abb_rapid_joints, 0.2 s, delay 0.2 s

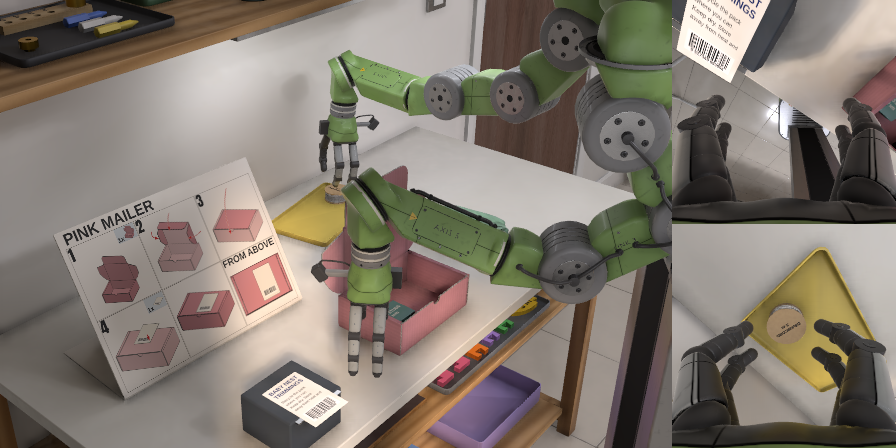R joints 39 38 25 28 150 107 -9, 551 -550 70, 8 3 -100, -44 90 -1, 67, tips 18 -42 146, 18 42 146, -18 42 147, -18 -42 147. L joints -1 -38 83 68 60 -148 151, 417 191 137, 0 0 -100, 0 -100 0, 126, tips 18 74 147, 18 -74 147, -18 -74 147, -18 74 147. Torso joints 725. Base. Camera 337 1355 993, 10 -87 -48, -99 -11 0
T_ROB_R: MoveAbsJ [38.7,37.8,24.9,28.3,150.3,107.3,-9.0], vmax, fine, tool0;
T_ROB_R: g_MoveTo 67.1;
T_ROB_R: Set_thumb [18.4,-41.6,146.4];
T_ROB_R: Set_index [18.4,41.5,146.5];
T_ROB_R: Set_middle [-18.4,41.8,146.5];
T_ROB_R: Set_ring [-18.4,-41.7,146.5];
T_ROB_L: MoveAbsJ [-1.0,-38.3,82.9,68.1,60.0,-147.9,151.1], vmax, fine, tool0;
T_ROB_L: g_MoveTo 126.1;
T_ROB_L: Set_thumb [18.4,74.0,146.6];
T_ROB_L: Set_index [18.4,-74.1,146.5];
T_ROB_L: Set_middle [-18.4,-74.1,146.5];
T_ROB_L: Set_ring [-18.4,74.1,146.5];
Set_torso [724.7];
Set_base [0.0,0.0,0.0];

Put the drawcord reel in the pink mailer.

T_ROB_R: MoveAbsJ [38.6,39.9,20.4,25.3,153.7,100.0,-5.8], vmax, fine, tool0;
T_ROB_R: g_MoveTo 55.6;
T_ROB_R: Set_thumb [18.4,-34.7,146.4];
T_ROB_R: Set_index [18.4,34.9,146.5];
T_ROB_R: Set_middle [-18.4,35.1,146.5];
T_ROB_R: Set_ring [-18.4,-35.1,146.5];
T_ROB_L: MoveAbsJ [-1.0,-37.9,81.7,68.5,59.4,-147.1,150.4], vmax, fine, tool0;
Set_torso [729.0];
Set_base [-0.1,-0.1,0.0];
